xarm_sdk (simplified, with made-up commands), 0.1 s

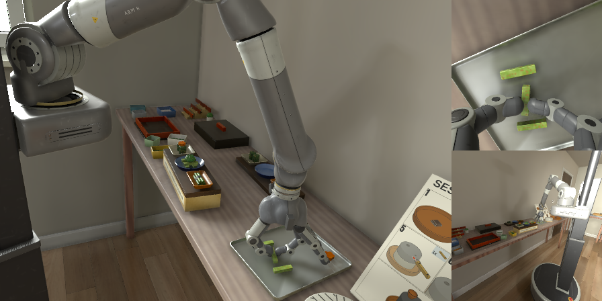R 394 -435 15, -1 0 -100, 77 -63 0, 4, tips 0 -16 158, 30 121 160, 0 11 160, -30 120 161. Base. Camera -198 -781 580, 67 62 -40, 70 -70 9
arm.set_servo_cartesian([394.4, -435.1, 15.1, -179.7, 0.3, 50.6])
arm.set_gripper_position(24)
arm.move_thumb(0.0, -16.1, 157.8)
arm.move_index(30.3, 121.2, 160.0)
arm.move_middle(0.0, 11.4, 159.8)
arm.move_ring(-30.3, 120.0, 160.8)
base.move(0.0, 0.0, 0.0)

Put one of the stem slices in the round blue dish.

arm.set_servo_cartesian([394.5, -435.3, 24.5, -179.8, 0.3, 50.6])
arm.set_gripper_position(1)
arm.move_thumb(0.0, -15.4, 157.0)
arm.move_index(30.3, 117.8, 162.5)
arm.move_middle(0.0, 9.1, 159.0)
arm.move_ring(-30.3, 117.0, 163.2)
